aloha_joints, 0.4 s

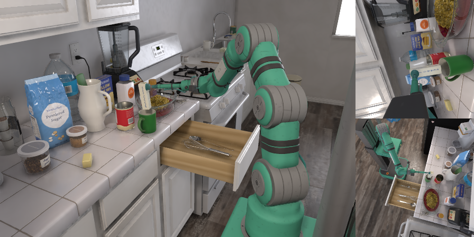R joints 51 14 25 92 82 77 -64, 684 -341 1145, 97 20 -11, -11 -2 -99, 0. Torso joints 528. Camera 1 684 1553, 42 -81 -42, -89 -45 -2
[0.885, 0.246, 0.443, 1.598, 1.436, 1.342, -1.123, 0.00, 0.528]

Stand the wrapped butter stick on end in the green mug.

[0.890, 0.314, 0.513, 1.582, 1.474, 1.417, -1.280, 0.00, 0.528]
